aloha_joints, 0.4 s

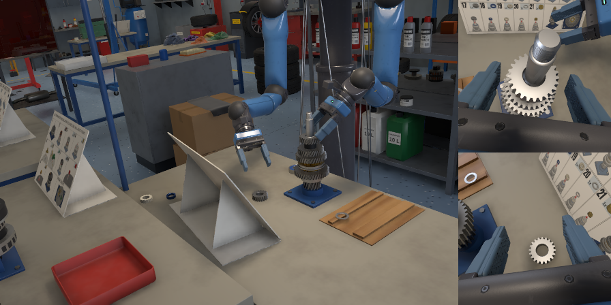R joints 11 -1 102 37 -66 130, 565 -184 129, 63 44 -64, 57 -82 0, 71. L joints -12 2 118 33 -81 141, 506 0 229, 41 -64 -64, -84 -54 0, 86. Torso joints 707. Base. Camera 1784 224 695, -86 -35 -37, -34 93 -11
[-0.210, 0.027, 2.057, 0.583, -1.418, 2.464, 0.91, 0.190, -0.014, 1.777, 0.644, -1.157, 2.269, 0.75, 0.707, 0.000, 0.000, 0.000]

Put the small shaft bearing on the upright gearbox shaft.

[-0.135, -0.063, 2.190, 0.671, -1.532, 2.378, 0.82, 0.191, -0.015, 1.778, 0.644, -1.157, 2.269, 0.75, 0.707, 0.000, 0.000, 0.001]
